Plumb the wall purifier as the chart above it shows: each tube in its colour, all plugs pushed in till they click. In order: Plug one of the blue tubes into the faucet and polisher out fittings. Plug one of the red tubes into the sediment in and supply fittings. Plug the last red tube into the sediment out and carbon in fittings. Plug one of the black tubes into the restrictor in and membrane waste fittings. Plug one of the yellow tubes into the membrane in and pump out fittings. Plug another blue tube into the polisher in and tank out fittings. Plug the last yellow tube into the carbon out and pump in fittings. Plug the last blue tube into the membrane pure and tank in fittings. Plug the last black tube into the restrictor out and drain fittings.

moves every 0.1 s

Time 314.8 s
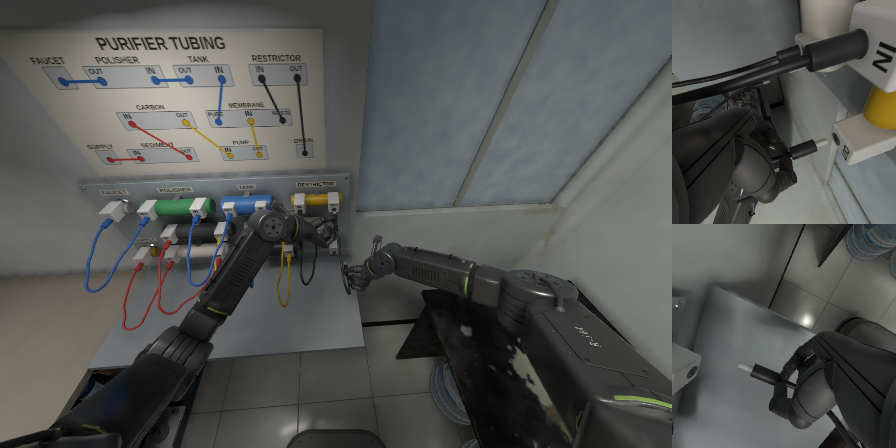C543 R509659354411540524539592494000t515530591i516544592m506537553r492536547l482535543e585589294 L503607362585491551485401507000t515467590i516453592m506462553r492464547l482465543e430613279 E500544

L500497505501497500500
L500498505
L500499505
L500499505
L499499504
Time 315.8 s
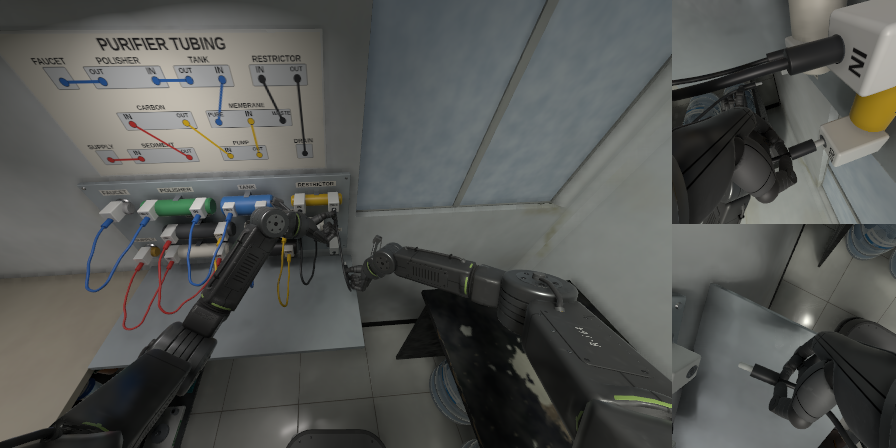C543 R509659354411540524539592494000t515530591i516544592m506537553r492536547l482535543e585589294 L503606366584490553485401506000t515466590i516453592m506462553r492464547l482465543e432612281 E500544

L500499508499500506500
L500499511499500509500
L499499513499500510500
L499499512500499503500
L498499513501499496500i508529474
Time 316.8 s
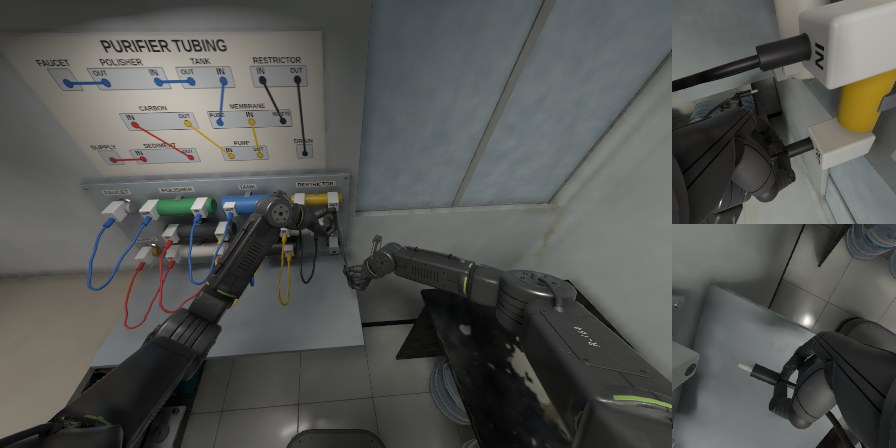C543 R508658355411539524539592495000t515530591i516544592m506537553r492536547l482535543e584590296 L503606371584498553493400507000t514464589i515451590m506462553r492464547l482465543e433609287 E500544

hold
hold
hold
R485503502 L499501505501500499500t506477480i507529479
R472504502 L498500498t504484488i505523486m500501502r500501501l500500501
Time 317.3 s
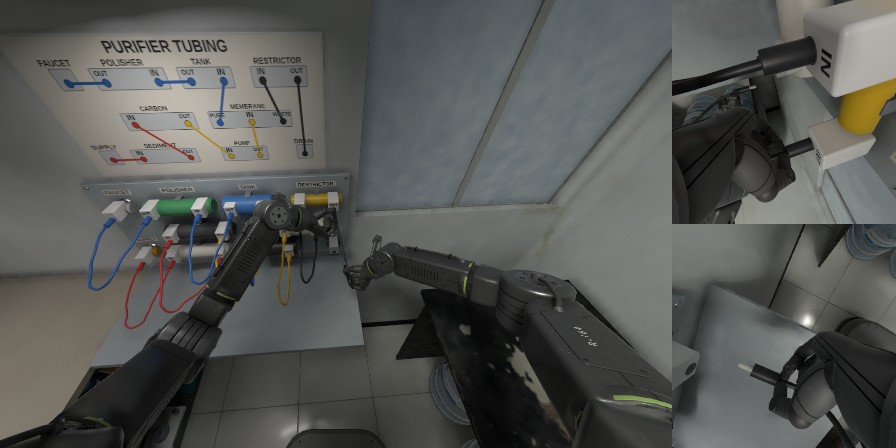C543 R508658356411539525539592495000t515530591i516544592m506537553r492536547l482535543e584590297 L503606372584493554488401507000t514464589i515451590m506462553r492464547l482465543e433610287 E500544

R467503507 L488501490t501500498i501506497m500502506r500502505l500501503
R473500513 L478502480t500512502i499492501m499500507l501502506
R483497516 L477501462501502500500t500514501i499489501m499499506r500501504e471512473
R491496515t502518489i504482487 L484499444502503499500t499513501i498488501m500500502l500501503e469516464
R496497510t503521486i505480484 L502497435505505499500t499506500i499495500m500500502r500500502
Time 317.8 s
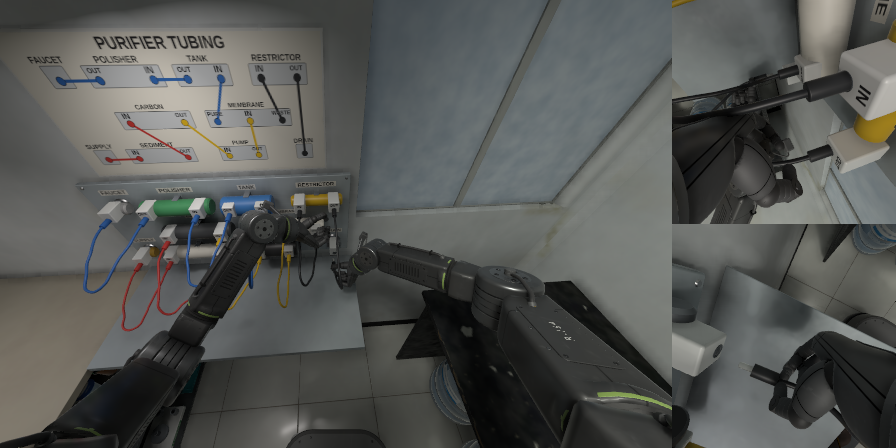C544 R498659358411540524539592494000t515530591i516544592m506537553r492536547l482535543e575591297 L497607360584492553487401505013t514478590i514442591m505463560r492466552l482467549e426614275 E500544

Rt503523483i505478481 L518497433507507498500t500501500i500499500m500501502l500500501
Rt504526480i506477478 L527501434508509498500i500501500r500500502
Rt503522485i505479483m500501499r499501499 L528506434508509497500r500500502
Rt502518489i504482487m500501498l500501499 L522514434508509497500
R500499499t501515491i503485490m500501499 L513522434508508498500
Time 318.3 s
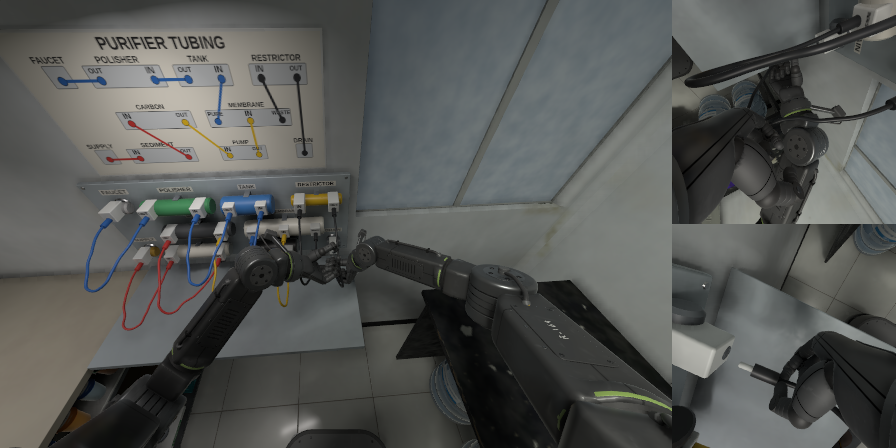C543 R498659360411540524539592494000t515531590i516544592m506538552r491536547l482535543e573591298 L504607336588485545485401498014t514479590i514442591m505464562r492466555l482467550e422621259 E500544

Rt502515491 L501532438507507499500
Rm500500501l500499501 L491540444505506500500e472498444
L481546451e466491447
L474549457501501502500e464485451
Rl501500500 L467550462499499503500e465480455
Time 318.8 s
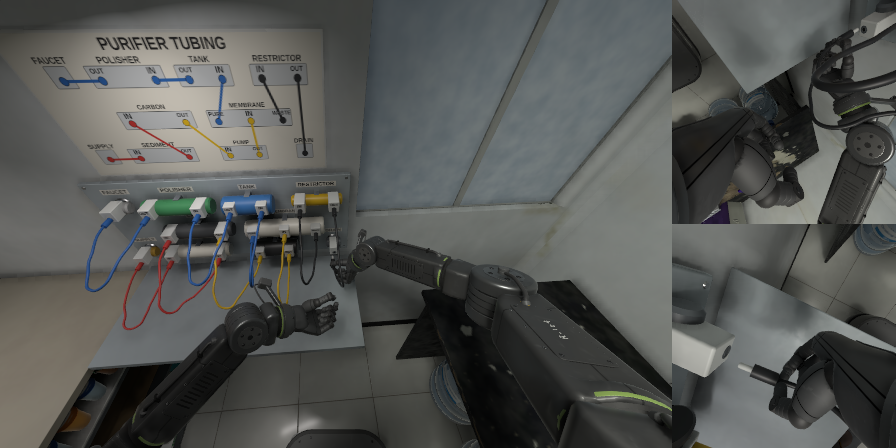C543 R498659361411540524539592494000t515530591i516544592m506538552r491536546l481535543e573591298 L503622313591481536483402491014t514479590i514442591m505464562r492466555l482467550e411621236 E500544

L463550466497498504500
L459549468495496504500
L458548469494495504500
L461541472494494504500
L468532477495494504500
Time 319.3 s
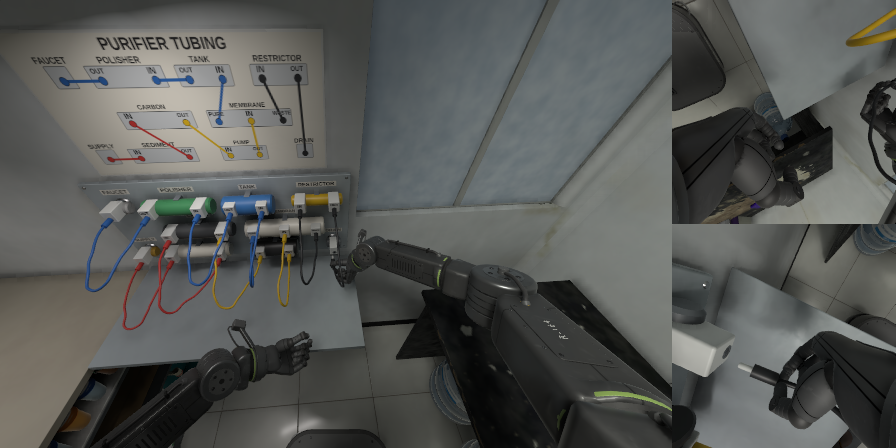C543 R498659361411540524539592494000t515530591i516544592m506538552r491536546l482535542e573591298 L487642300590488541488401496014t514479590i514442591m505464562r492466555l482467550e398611221 E500544

L480520484
L490510492498498502500
hold
hold
hold
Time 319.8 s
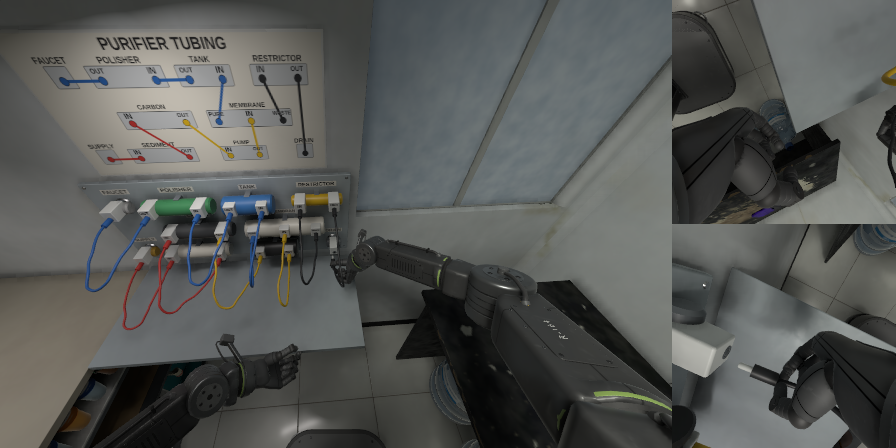C543 R498659361411540524540592494000t515530591i516544592m506538552r491536546l482535542e573591298 L480649295589492546492400500014t514479590i514442591m505464562r492466555l482467550e396607218 E500544

hold
hold
R501499499
R502499499 L502499499
hold
hold
R501499499
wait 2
R503498503498502500500
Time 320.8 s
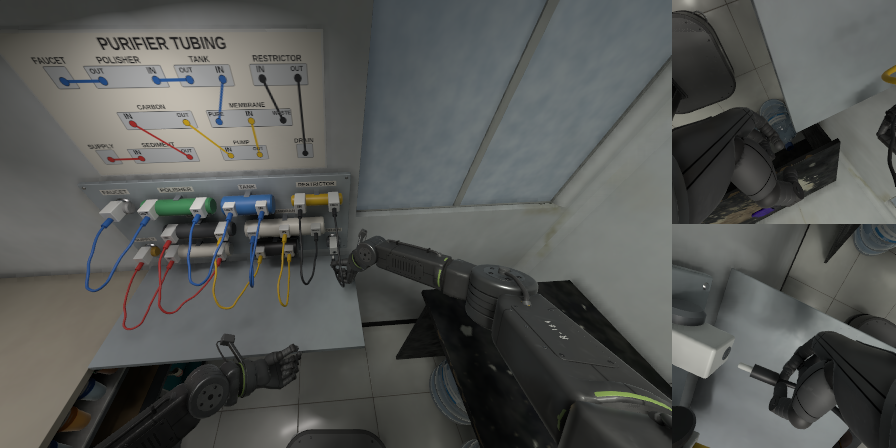C543 R499659361411540524540592494000t515530591i516544592m506538552r491536546l482535542e573591298 L480649295589492545492400500014t514479590i514442591m505464562r492466555l482467550e396608218 E500544

R504497507496503500500
R504497509
R502497508498502500500t502517490i504484488r500500501
R502498506t502520487i504481485
R501499506t502516491i504485489
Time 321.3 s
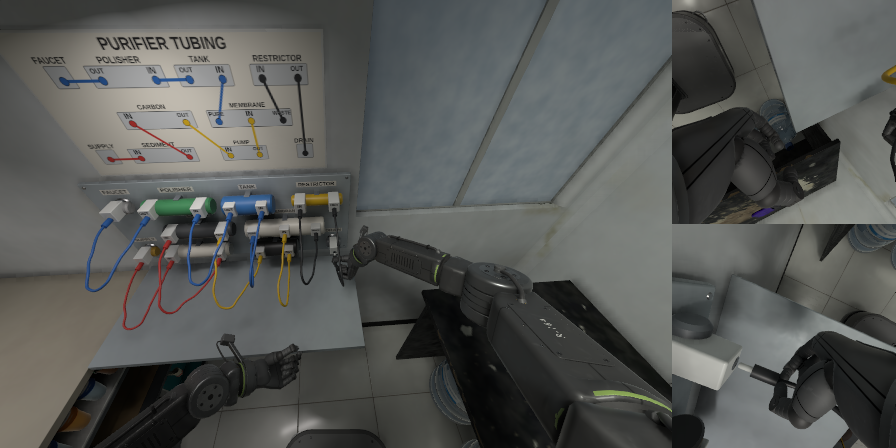C543 R500658364412541525539591489000t515530591i516544592m506538552r491536547l482535542e571591299 L480649295589492546492400500014t514479590i514442591m505464562r492466555l482467550e396608218 E500544

R500499505
R500499505
R500499503
hold
Rt502518489i504483487
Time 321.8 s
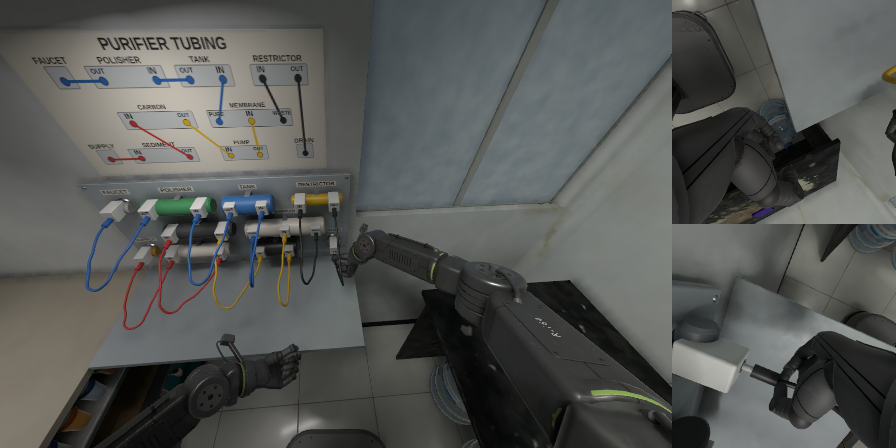C543 R499658366412541526539591490000t515530591i516544592m506538552r491536547l482535542e569591300 L480649295589492545492400500014t514479590i514442591m505464562r492466555l482467550e396608218 E500544

Rt503521486i505480484
Rt504524483i506478481
Rt504526480i506477478
R500499502501502498500t505529476i507474474
R500499506503506495500t505528476
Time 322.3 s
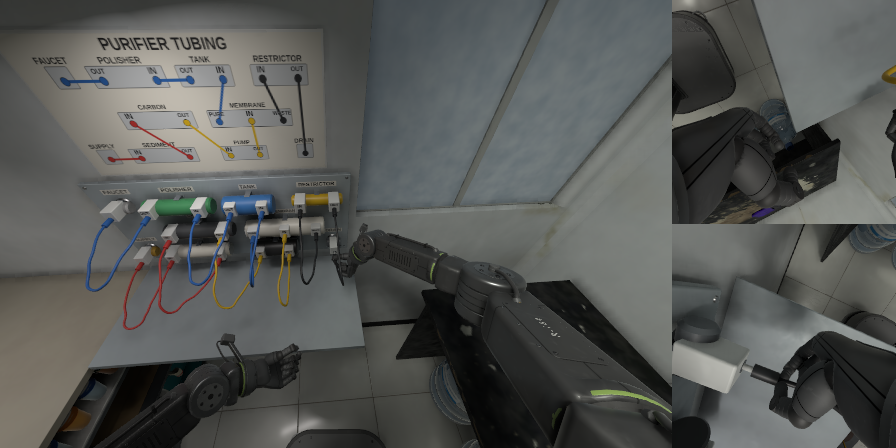C543 R499658366412541526539591490000t515531590i516545592m506538552r491536547l482535542e569591300 L480649295589492545492400500014t514479590i514442591m505464562r492466555l482467550e396608218 E500544

R499499509505509491500
R499499511506511489500t505527477e490487508
R499499511505509493500
R501497513502504502500
R502498514
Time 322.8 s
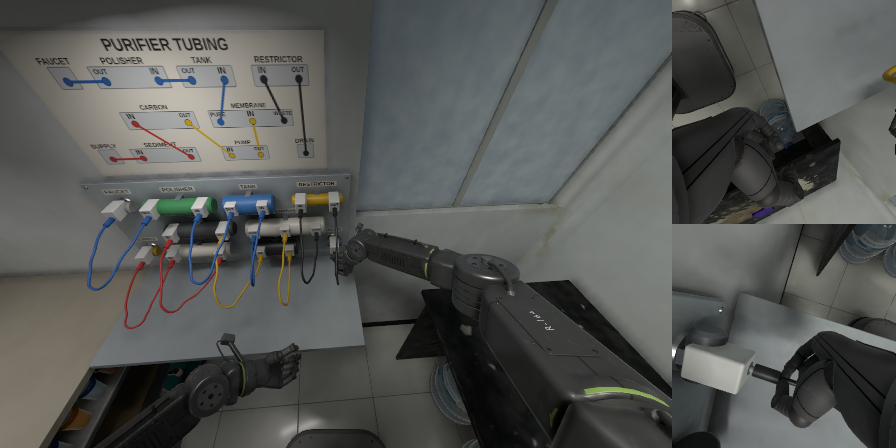C543 R499658370420547538547588490000t514533590i516547591m506538552r491536547l482535542e567588303 L481649296589492545492400499014t514479590i514442591m505464562r492466555l482467550e396608220 E500544

R502499514500499499500
hold
R502500511500500502500
R502501511499500507500
Rt506524479
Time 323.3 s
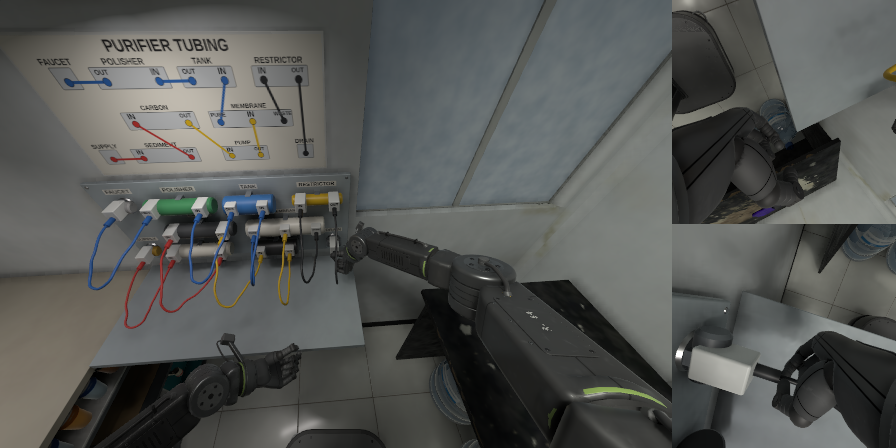C543 R499658371418545536544589490000t514534589i516548591m506538552r491536547l482535542e565589304 L481649296589492545492400499014t514479590i514442591m505464562r492466555l482467550e396608220 E500544

R503501511
hold
hold
hold
R502500505t505522483i506473480m500499501l500500501
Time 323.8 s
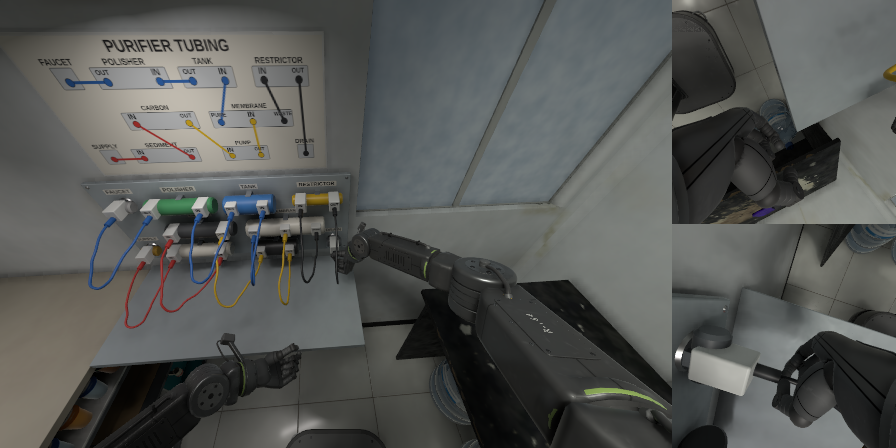C543 R499658372417543536542590489000t514534589i516548590m506538552r491536547l482535542e566589303 L481649296589492545492400499014t514479590i514442591m505464562r492466555l482467550e396608221 E500544

R503499498t503511494i503486492m500499504r500500501l500500502
R512495491t501494501i500504500m499499506r500499504l500499504
R523490482500500501500t500487501i499511500m500498507r500498505e541489494
R531485465501500504500t500486501i498513500m500498504l500499503
R533483448501499508500i499509501m500500504
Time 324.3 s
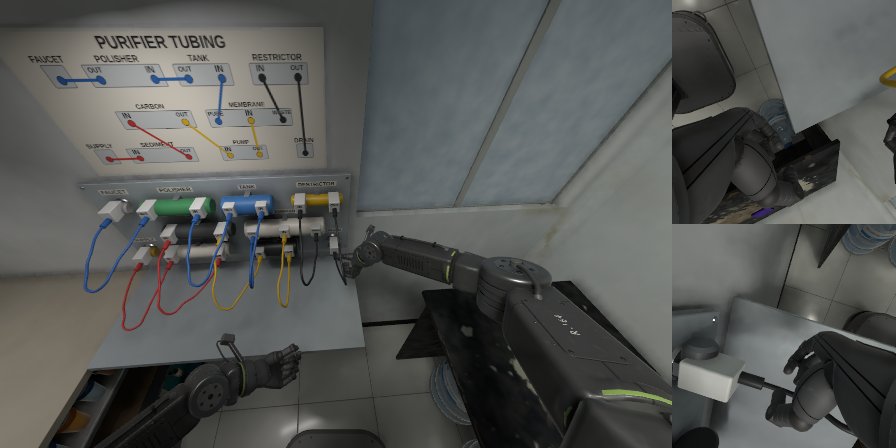C544 R505655363417541537540591490013t514521591i514558591m506535560r491535552l481534547e577587299 L481649295589492545492400500014t514479590i514442591m505464562r492466555l482467550e396608217 E500544

R530481437502498518500t500497500i499502500r500500502
R527481434503497527500i500499500l501500501e570504453
R525480434504496534500l501500501
R524479436505496536500r500500501l501500501
R522481444506497533500l500500501
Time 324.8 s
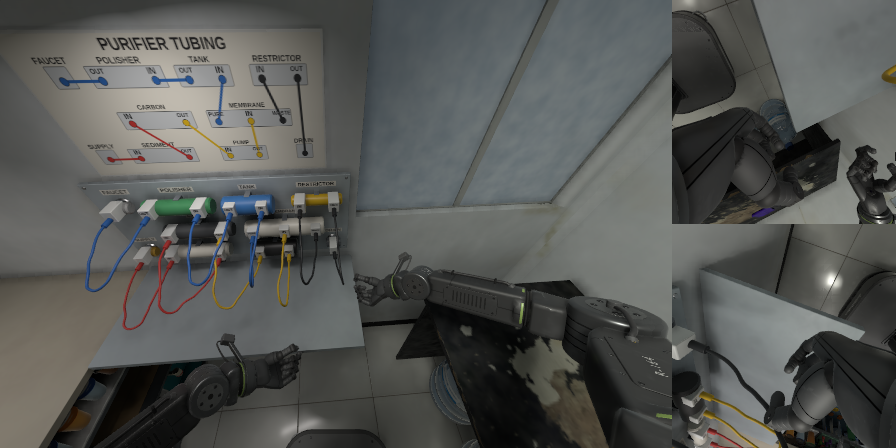C543 R514647340407509535508600494014t514520590i514558591m505537562r491535554l482534548e604588281 L480649295589493545492400500014t514479590i514442591m505464562r492466555l482467550e396608218 E500544

R518483454505498527500r500500501
R512488470504499518500
R507493484r500499501
hold
hold
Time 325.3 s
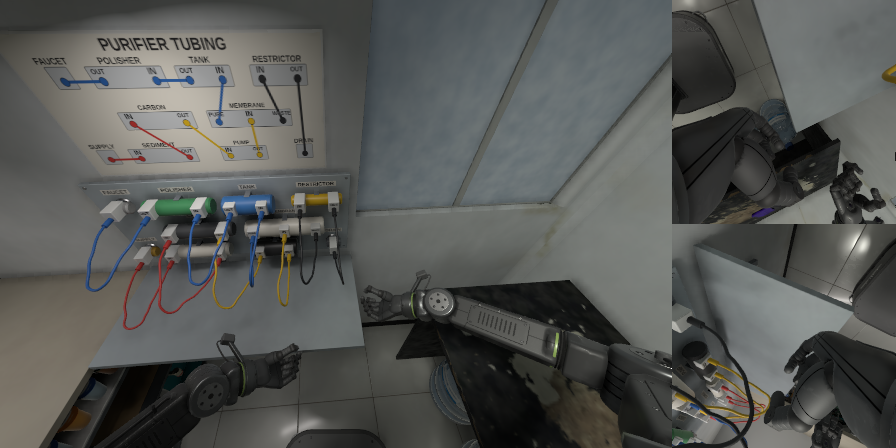C543 R519642329407484533483599499014t514520590i514558591m505537562r491534555l481534549e611595265 L480649296589493545492400500014t514479590i514442591m505464562r492466555l482467550e396608219 E500544

hold
hold
hold
hold
hold
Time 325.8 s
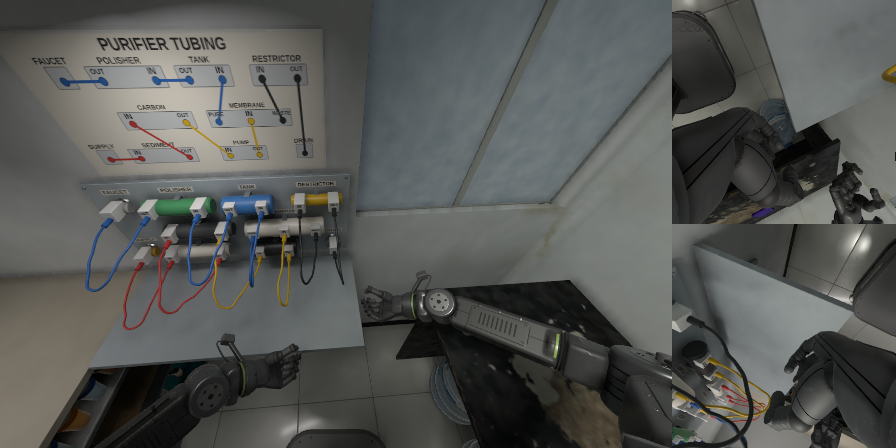C543 R519642328407484533483598499014t514520590i514558591m505537562r491534556l481534549e611595265 L480649295589493545492400500014t514479590i514442591m505464562r492466555l482467550e396608218 E500544

hold
hold
L500500499
hold
hold
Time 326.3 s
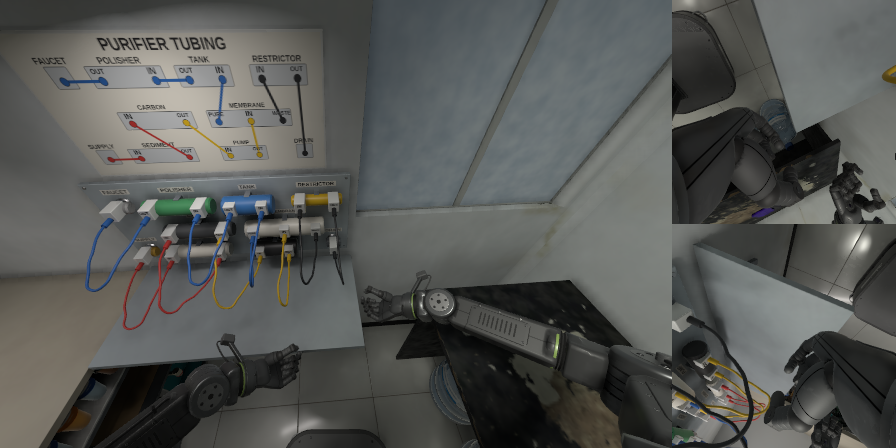C543 R519642328407484533483598499014t514520590i514558591m505537562r491534556l481534549e611595265 L480649295589493545492400500014t514479590i514442591m505464562r492466555l482467550e396608218 E500544

done
